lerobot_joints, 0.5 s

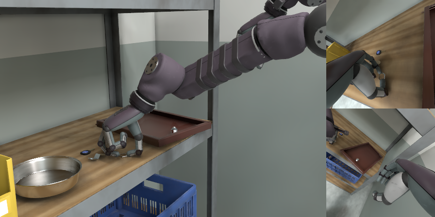R joints -60 6 -19 101 -41 61 51, 521 -49 205, 0 0 -100, 100 0 0, 29, tips 15 20 139, 21 64 140, 4 64 140, -12 66 136, -27 68 121. L joints -12 31 -12 89 -54 38 65, 727 307 -5, 0 0 -100, -86 -51 0, 6, tips 16 -25 121, 17 -58 122, 7 -35 71, -9 -34 62, -23 -34 56. Torso joints 371. Camera 179 945 341, 53 -81 -25, -84 -55 -2
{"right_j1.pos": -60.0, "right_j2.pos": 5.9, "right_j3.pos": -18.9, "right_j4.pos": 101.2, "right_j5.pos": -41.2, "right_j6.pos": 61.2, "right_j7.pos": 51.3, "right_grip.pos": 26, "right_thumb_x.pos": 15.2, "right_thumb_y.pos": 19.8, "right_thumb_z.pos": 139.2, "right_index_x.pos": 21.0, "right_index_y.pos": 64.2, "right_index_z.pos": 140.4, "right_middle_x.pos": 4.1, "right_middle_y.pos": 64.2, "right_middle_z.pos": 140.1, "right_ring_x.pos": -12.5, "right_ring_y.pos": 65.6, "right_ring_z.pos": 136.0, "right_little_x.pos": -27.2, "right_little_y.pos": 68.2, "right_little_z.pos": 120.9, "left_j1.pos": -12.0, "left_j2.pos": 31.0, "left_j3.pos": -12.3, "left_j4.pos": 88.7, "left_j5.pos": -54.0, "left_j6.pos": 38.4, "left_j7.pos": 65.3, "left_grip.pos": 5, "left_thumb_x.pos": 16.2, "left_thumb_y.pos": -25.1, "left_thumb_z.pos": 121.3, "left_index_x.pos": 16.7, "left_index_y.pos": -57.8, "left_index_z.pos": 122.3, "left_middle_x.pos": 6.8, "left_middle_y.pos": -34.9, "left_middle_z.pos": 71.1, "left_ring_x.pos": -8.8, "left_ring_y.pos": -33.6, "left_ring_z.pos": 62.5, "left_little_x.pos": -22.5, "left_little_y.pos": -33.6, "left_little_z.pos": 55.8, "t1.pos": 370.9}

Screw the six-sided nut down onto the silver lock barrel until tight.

{"right_j1.pos": -60.1, "right_j2.pos": 5.8, "right_j3.pos": -18.9, "right_j4.pos": 101.2, "right_j5.pos": -41.2, "right_j6.pos": 61.2, "right_j7.pos": 51.4, "right_grip.pos": 26, "right_thumb_x.pos": 14.8, "right_thumb_y.pos": 19.1, "right_thumb_z.pos": 139.3, "right_index_x.pos": 21.0, "right_index_y.pos": 64.4, "right_index_z.pos": 140.5, "right_middle_x.pos": 4.1, "right_middle_y.pos": 63.7, "right_middle_z.pos": 140.2, "right_ring_x.pos": -12.5, "right_ring_y.pos": 65.5, "right_ring_z.pos": 136.1, "right_little_x.pos": -27.3, "right_little_y.pos": 68.5, "right_little_z.pos": 120.8, "left_j1.pos": -12.0, "left_j2.pos": 30.6, "left_j3.pos": -11.5, "left_j4.pos": 87.5, "left_j5.pos": -52.9, "left_j6.pos": 40.1, "left_j7.pos": 63.7, "left_grip.pos": 2, "left_thumb_x.pos": 16.2, "left_thumb_y.pos": -27.0, "left_thumb_z.pos": 120.9, "left_index_x.pos": 17.3, "left_index_y.pos": -53.6, "left_index_z.pos": 120.9, "left_middle_x.pos": 6.8, "left_middle_y.pos": -35.3, "left_middle_z.pos": 68.7, "left_ring_x.pos": -8.8, "left_ring_y.pos": -34.5, "left_ring_z.pos": 60.2, "left_little_x.pos": -22.5, "left_little_y.pos": -34.4, "left_little_z.pos": 53.7, "t1.pos": 370.8}
